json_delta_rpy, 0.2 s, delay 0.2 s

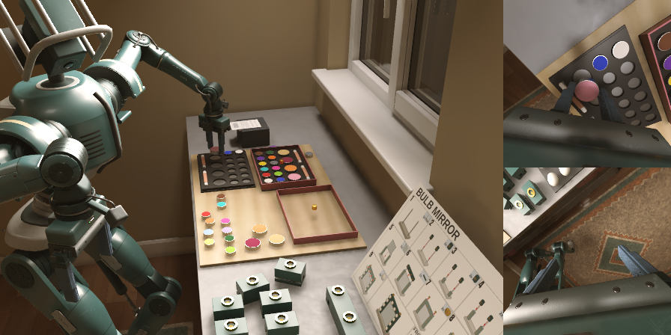R 321 -451 319, 0 0 -100, 0 -100 0, 110. L 247 535 68, 0 0 -100, 90 -44 0, 43. Base. Camera 754 -1053 878, -20 86 -48, 98 21 -3

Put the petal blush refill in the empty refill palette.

{"left": {"position": {"x": 0.2, "y": 0.9, "z": -4.9}, "grip": 0.37}}
